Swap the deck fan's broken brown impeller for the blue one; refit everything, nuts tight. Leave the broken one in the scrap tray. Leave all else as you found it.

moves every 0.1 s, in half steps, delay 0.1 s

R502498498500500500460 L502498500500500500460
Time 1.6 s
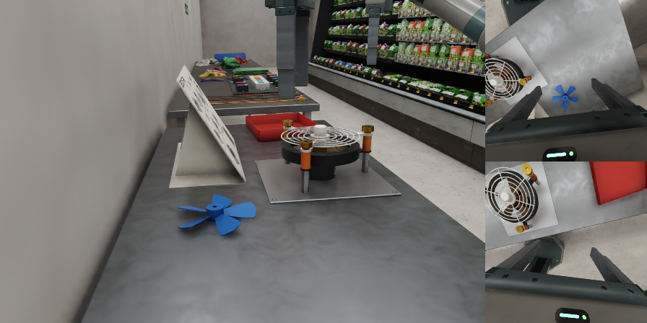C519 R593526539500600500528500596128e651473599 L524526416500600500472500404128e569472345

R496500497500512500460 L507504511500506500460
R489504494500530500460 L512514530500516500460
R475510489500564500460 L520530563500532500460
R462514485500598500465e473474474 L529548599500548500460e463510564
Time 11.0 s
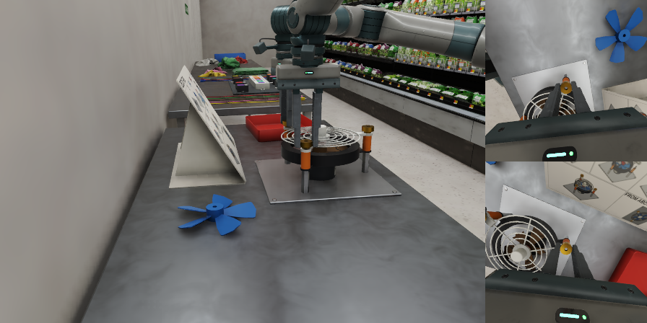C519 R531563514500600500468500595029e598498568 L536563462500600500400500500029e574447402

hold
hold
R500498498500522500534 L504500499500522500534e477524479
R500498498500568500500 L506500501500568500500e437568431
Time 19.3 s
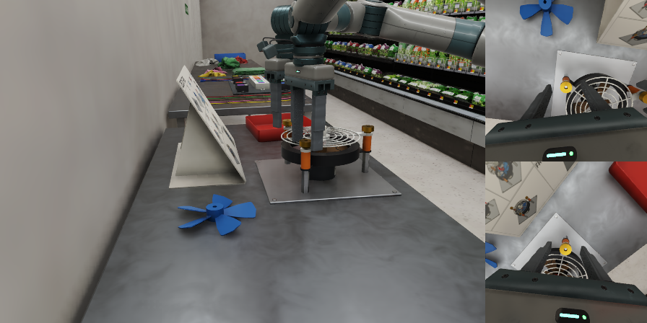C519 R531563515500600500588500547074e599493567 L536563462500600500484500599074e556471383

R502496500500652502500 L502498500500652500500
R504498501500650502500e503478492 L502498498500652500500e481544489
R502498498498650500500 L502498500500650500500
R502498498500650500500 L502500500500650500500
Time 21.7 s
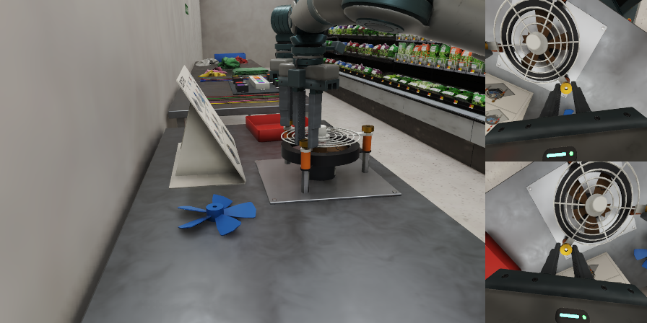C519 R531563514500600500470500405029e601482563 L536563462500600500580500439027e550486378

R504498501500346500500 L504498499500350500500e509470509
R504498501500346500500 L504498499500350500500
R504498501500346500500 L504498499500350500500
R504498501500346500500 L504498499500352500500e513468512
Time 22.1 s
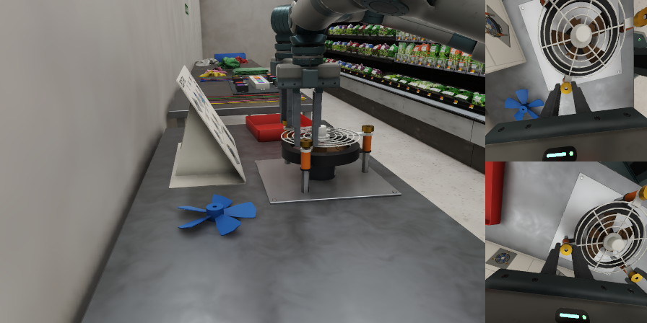C519 R531563514500600500554500416029e600487565 L536563462500600500598500520027e552481380

R504498501500346500500e492530503 L506498499502352500500
R504498501500346500500 L506498499502352500500
R504498501500346500500 L506498499502350500500e516462516
R504498501500346500500 L506498499502350498500
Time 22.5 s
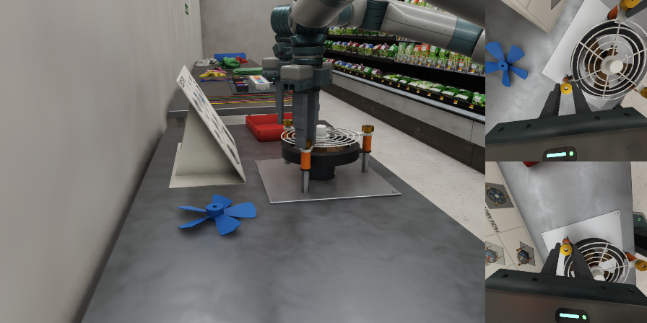C519 R531563515500600500599500487029e599492567 L536563462499600500551500586027e555474381

R504498501500346500500 L506498501502350498500
R504498499500346500500e494524501 L506498501502352498500
R504498499500346500500 L506498501502352500500
R504498499500346500500 L506498501502352500500e522456529
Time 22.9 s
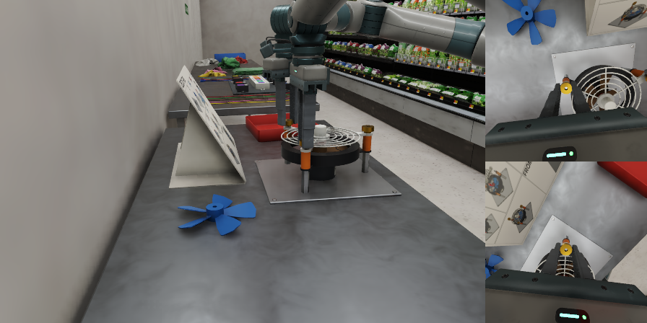C519 R531563515500600500574500568029e598495567 L536563462500600500469500595027e558468384

R504498499500348500500 L506498501500354500500
R506498501500350500500 L506498501502354500500
R506498501500352500500 L506498503502356500500
R506498501500358500500e496516499 L506498503502362500500
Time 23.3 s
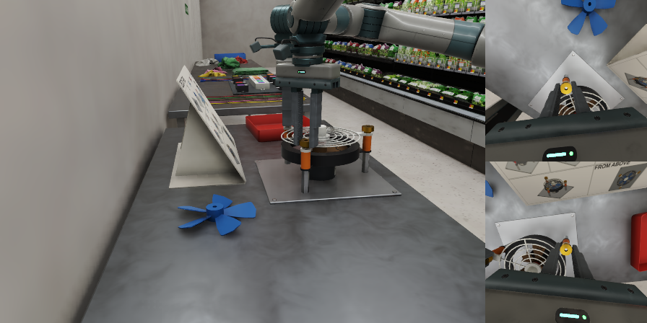C519 R531563514500600500497500600029e598499568 L536563462500600500409500541027e563460388

R506498501500396500500 L506498503500398500500
R506498501500440500500 L504498503500442500500
hold
hold
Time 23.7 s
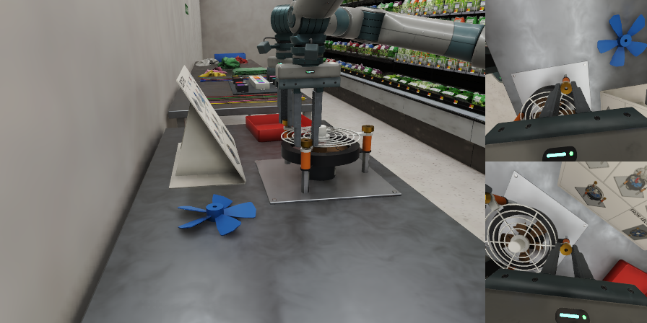C519 R531563514500600500445500583029e598500568 L536563462500600500401500488027e566456392

hold
L504498503
R504498501500500500500
hold
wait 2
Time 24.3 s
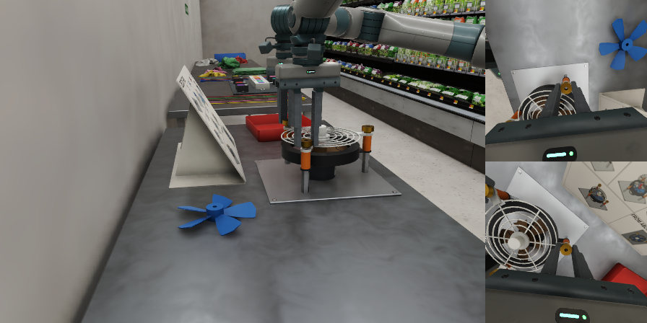C519 R531563514500600500443500582029e598500568 L536563462500600500401500486027e566455392

R504498501500500500500
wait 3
R504498501500502500511 L504498503500502500513
hold
hold
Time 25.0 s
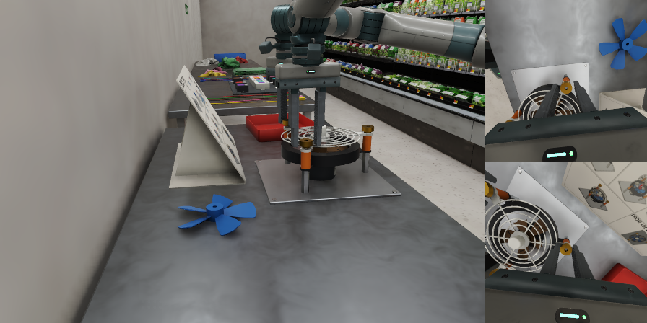C519 R531563515500600500443500582040e598500568 L536563462500600500401500487040e565456392

hold
R500498498500508500534 L502498498500508500534
R502498498500544500500 L502498498500542500500
R504498499500586500500 L502498498500584500500
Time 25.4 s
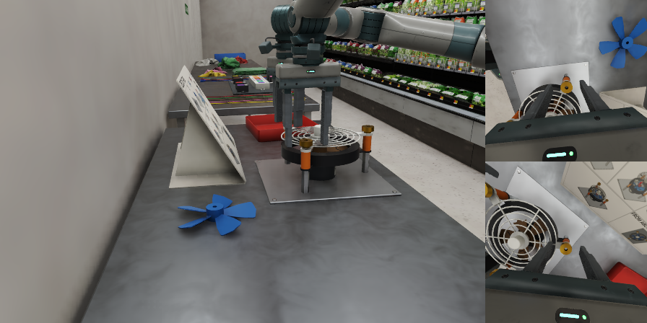C519 R531563515500600500449500586074e598500568 L536563462500600500400500493074e565456392

R504498501500620500500 L502500498500620500500
R502498500500638500500 L502498500500638500500
R502498500500646500500e501482494 L502500500500646500500
R502498500500650500500 L502498500500650500500
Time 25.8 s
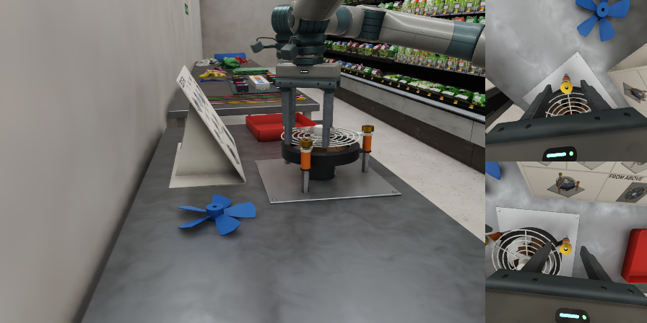C519 R531563515500600500518500598074e598498568 L536563462500600500421500561074e560464386

R502498498500652500500 L502498500502650500500
R502498498500652500500 L502498498502650500500e476548481
R502498500500652500500 L502498498500650500500
R502498500500650500500e501480492 L502498498500652502500
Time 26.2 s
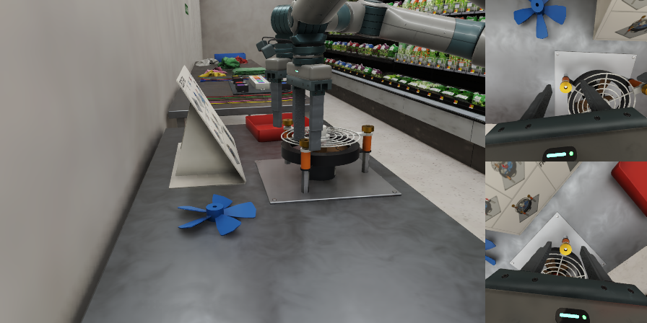C519 R531563515500600501586500550074e599494567 L536563462500600500494500600074e556471382

R502498500500650502500 L502498500500652502500
R504498501500650502500 L502498500500650500500
R504498499500652502500 L502500500500650500500
R502496498498652500500e501478490 L500498500500650500500e485540494
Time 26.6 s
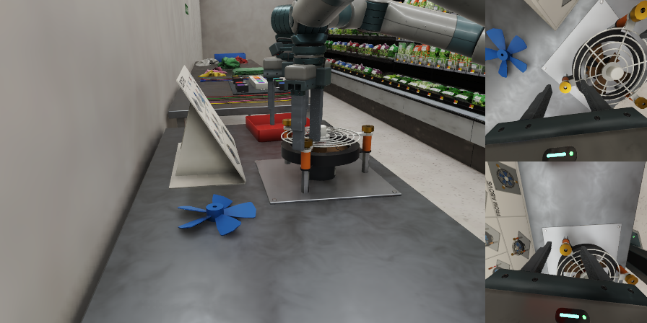C519 R531563515500600500595500468074e599490566 L536563462500600500572500570074e553478380

R502498500498652500500 L502500500500650500500
R502498500500650500500 L502498500500650500500
R502498500500650500500 L502498498500652500500e486538498
R502498498500650500500 L502498500500652500500
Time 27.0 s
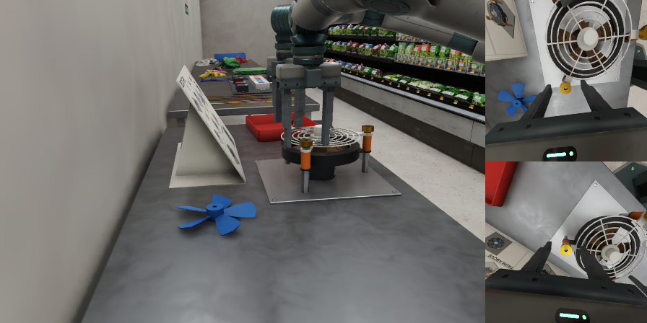C519 R531563515500600500538500407074e600486565 L536563462500600500600500492074e551484379

R502498500500650500500e500470482 L502498498500652500500
R502498498500650500500 L502498500500650500500
R502498500502652500500 L502498498500650502500e490532501
R502496500502648500460 L502498500500648502460
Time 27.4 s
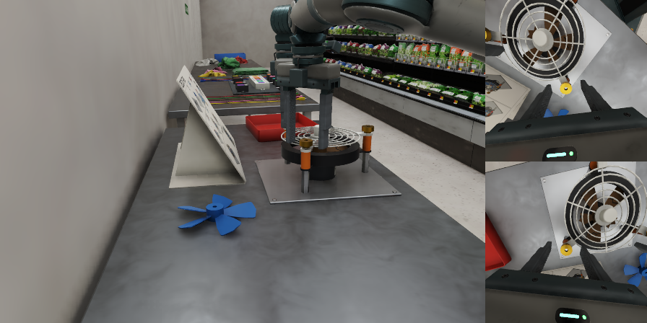C519 R531563514500600500455500411074e601481562 L536563462500600500559500419074e549490378

R502498500500612502460 L502498500500612502460
R502498500500566502460 L502498500500566500460
R502498500500528500467 L502500500498528500466
hold
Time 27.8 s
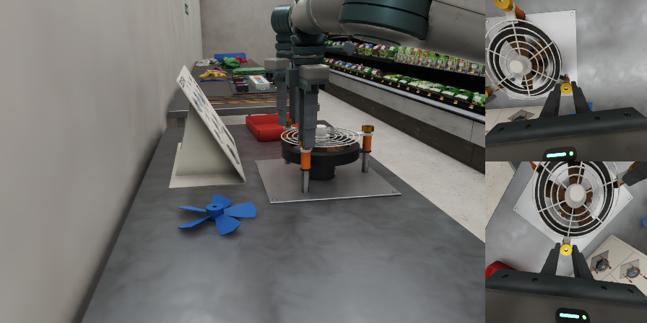C519 R531563514500600500418500443029e601477561 L536563462500600500514500401027e549492377

hold
R504498501500496500500 L502498500500496500500
R504498501500460500500 L502498500500462500500e501492506
R504496501500414500500 L502498500500418500500
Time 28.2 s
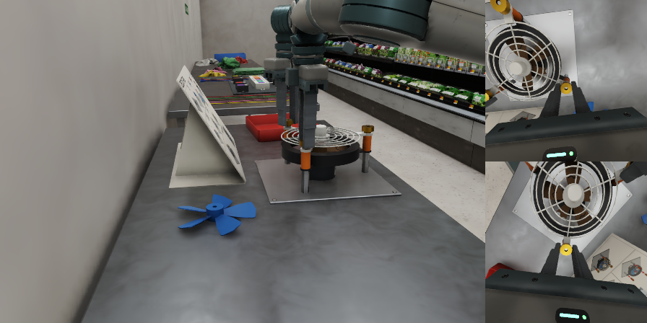C519 R531563514500600500420500440029e601478561 L536563462500600500517500402027e549492378

R504496501500374500500 L502498500500382500500e507474507
R504496501500356500500 L502498500500364500500
R504496501500348500500 L502498500500360500500
R504496501500346500500e491532509 L502496500500358500500
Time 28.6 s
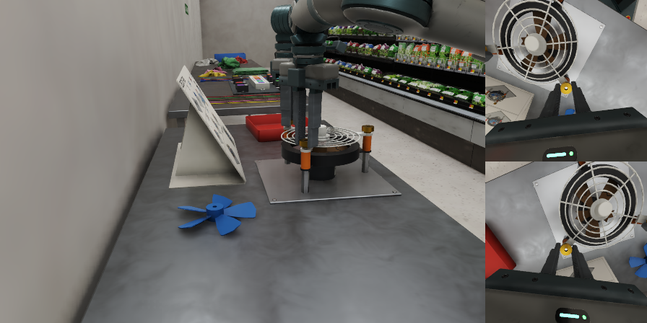C519 R531563514500600500483500401029e601483564 L536563462500600500577500436027e550487378

R504494501500346500500 L504496499500356500500
R504494501502346500500 L504496499500356500500e509470509
R504494501500346500500 L504496499500356500500
R504494501500346500500 L504496499502356500500
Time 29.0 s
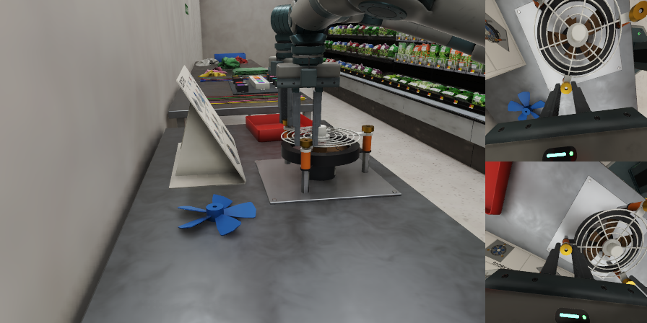C519 R531563514500600500565500424029e600487565 L536563462500600500599500512027e552482379

R504494501500346500500 L504496499502356500500e513468510
R504494501500346500500 L506494499502356500500
R504494501500346500500e494524501 L506494499502356500500
R504492501500346500500 L506494499502356500500
